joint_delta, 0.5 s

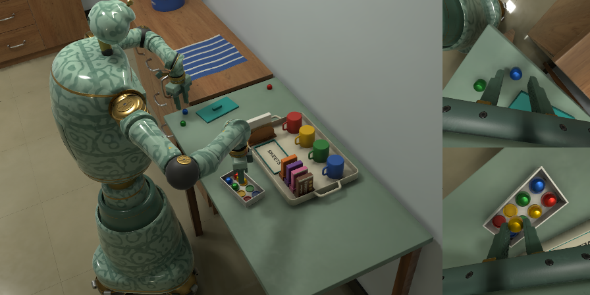R joints 113 86 -120 125 -125 90 -146, 362 -392 880, 1 1 -100, 35 94 1, 23. L joints 70 42 -82 131 105 -116 64, 344 142 850, 0 -1 -100, 88 48 0, 40. Torso joints 285. Base. Camera -79 -1497 2110, 24 70 -67, 91 -41 -10

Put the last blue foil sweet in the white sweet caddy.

R468506485489485457494498 L500499500500500499500500 B500500500
